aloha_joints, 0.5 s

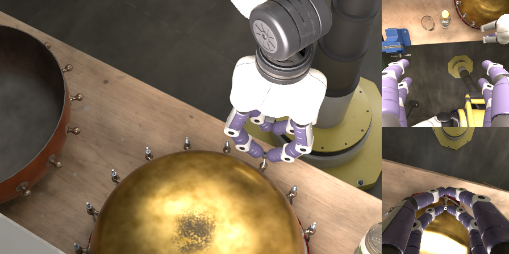R joints 122 2 -109 83 125 -79 -38, 639 91 128, 0 0 -100, -34 94 0, 0, tips 30 -10 234, 29 12 234, -29 15 235, -29 -16 235. L joints 153 46 -114 104 -44 104 -36, 492 354 399, 0 0 -100, 0 -100 0, 202, tips 29 117 235, 29 -117 235, -29 -117 235, -29 117 235. Torso joints 532. Camera 1131 300 1101, -38 -31 -87, -58 81 -3
[2.674, 0.811, -1.997, 1.815, -0.777, 1.814, -0.631, 1.00, 0.029, 0.117, 0.235, 0.029, -0.117, 0.235, -0.029, -0.117, 0.235, -0.029, 0.117, 0.235, 2.134, 0.041, -1.903, 1.440, 2.176, -1.385, -0.668, 0.00, 0.030, -0.010, 0.234, 0.029, 0.012, 0.234, -0.029, 0.015, 0.235, -0.029, -0.016, 0.235, 0.532]

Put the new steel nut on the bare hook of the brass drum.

[2.673, 0.811, -1.998, 1.814, -0.777, 1.814, -0.631, 1.00, 0.029, 0.117, 0.235, 0.029, -0.117, 0.235, -0.029, -0.117, 0.235, -0.029, 0.117, 0.235, 2.127, 0.042, -1.905, 1.447, 2.168, -1.377, -0.662, 0.00, 0.030, -0.008, 0.233, 0.029, 0.009, 0.233, -0.029, 0.009, 0.233, -0.029, -0.010, 0.233, 0.532]
